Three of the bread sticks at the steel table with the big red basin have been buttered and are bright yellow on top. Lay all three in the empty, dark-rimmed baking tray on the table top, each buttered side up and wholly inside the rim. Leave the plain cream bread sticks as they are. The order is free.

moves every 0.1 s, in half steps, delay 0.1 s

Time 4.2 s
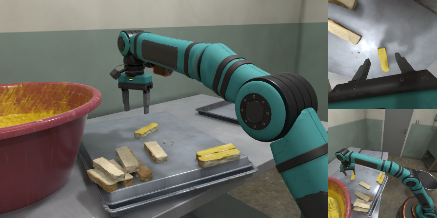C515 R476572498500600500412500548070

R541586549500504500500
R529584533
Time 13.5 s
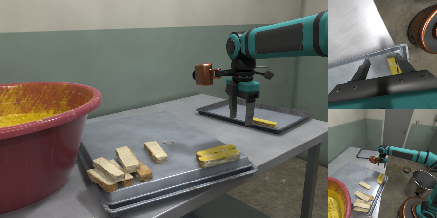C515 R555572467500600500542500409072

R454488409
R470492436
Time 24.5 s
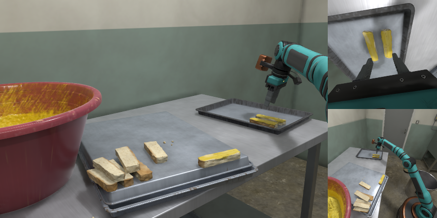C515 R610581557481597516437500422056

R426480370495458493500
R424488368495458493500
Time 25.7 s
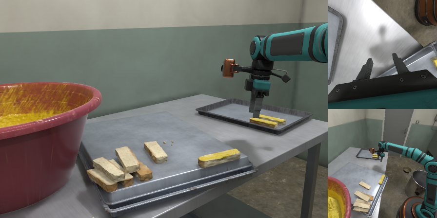C515 R575577498491600500499500400056

R429490367499460492500
R426492368499458492500
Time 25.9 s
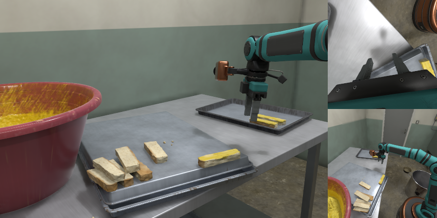C515 R569577488493600500510500401056

R426492368501458494500
R428492369501458494500
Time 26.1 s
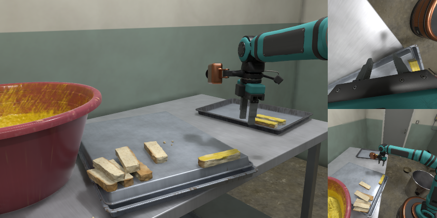C515 R563576478496600499521500402056

R430492371501462494500
R431492375501468494500
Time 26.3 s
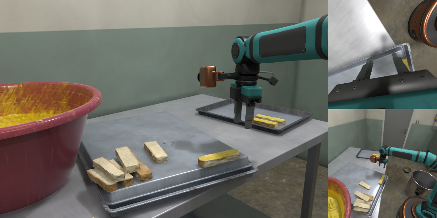C515 R557576468498600499532500405056

R439492391501476496500
R453492413
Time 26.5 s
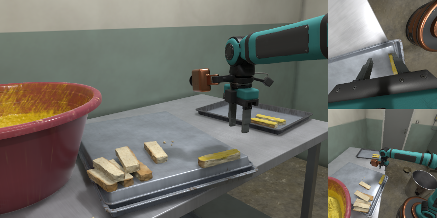C515 R552575458500600500541500409056

R467494440
R482496463
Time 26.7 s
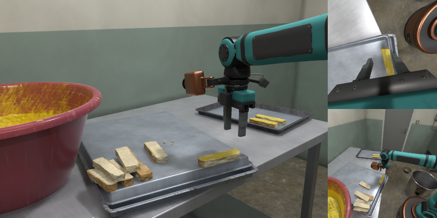C515 R548575452500600500544500410056

hold
hold
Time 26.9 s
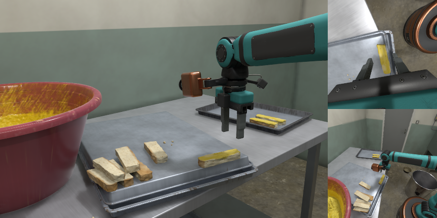C515 R546575449500600500545500410056

hold
hold
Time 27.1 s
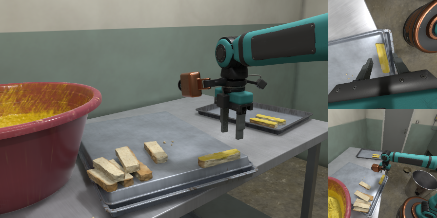C515 R546575448500600500544500410056

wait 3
R503498496
hold
hold
R491506494497500508500
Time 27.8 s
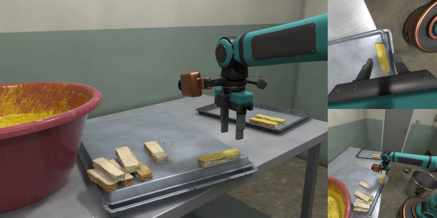C515 R546575448500600500544500410056

R477516490493500517500
R470526487487500528500
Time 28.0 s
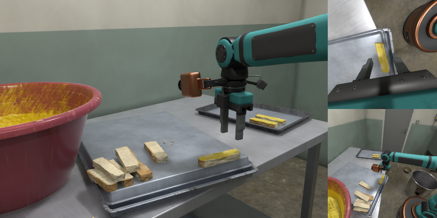C515 R545576448497600498545500410056

R466530486482500538500
R468530487479500543500
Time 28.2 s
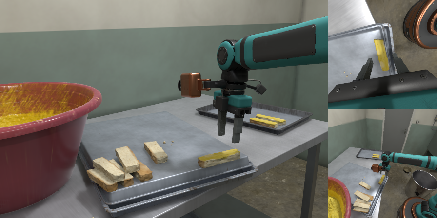C515 R542578447488599494545500410056

R469532489476500545500
R475536490478502545500
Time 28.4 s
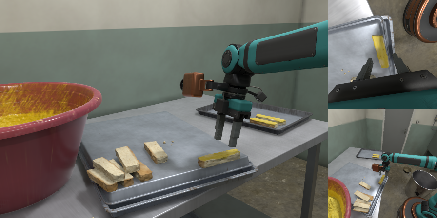C515 R539581446477597488545500411056

R481544491479502543500
R489548494485502532500
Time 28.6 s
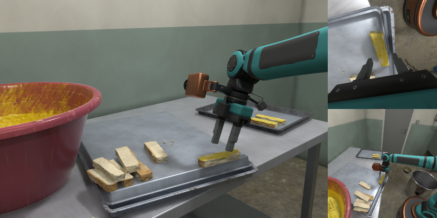C515 R538584446465592483544500410056

R495548495491500519500
R498534498
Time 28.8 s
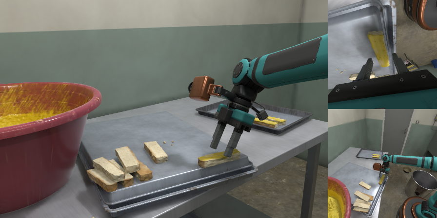C515 R537589445459589480544500410056

hold
hold
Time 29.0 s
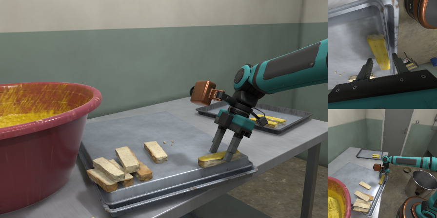C515 R537591445458588479544500410056

R502500498
hold
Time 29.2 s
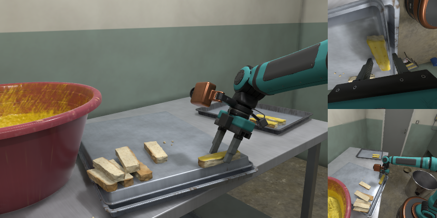C515 R537591445458588479544500410056

hold
R500498498500500500471
hold
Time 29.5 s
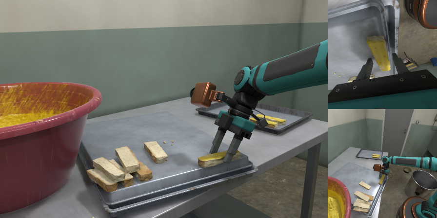C515 R537591445458588479544500410054

hold
hold
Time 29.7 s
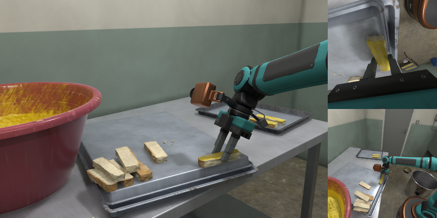C515 R537591445458588479544500410027

R502486498
R502466498
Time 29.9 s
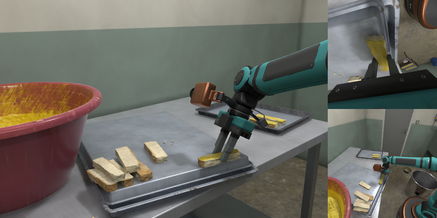C515 R537591445458588479544500410027

R502446498
R503430496
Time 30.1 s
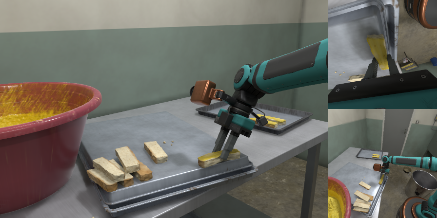C515 R537588445458588479544500410027

R503436496
R502454498
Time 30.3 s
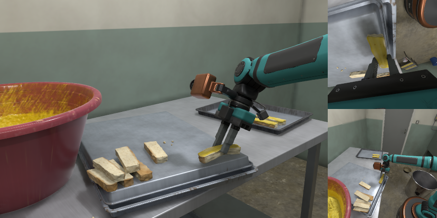C515 R537582445458588479544500410027

hold
hold
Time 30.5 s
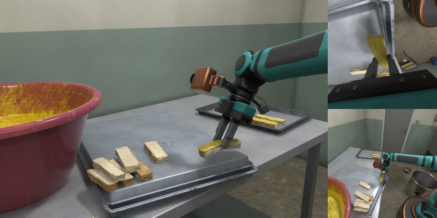C515 R537580445458588479544500410027

R500494498
hold
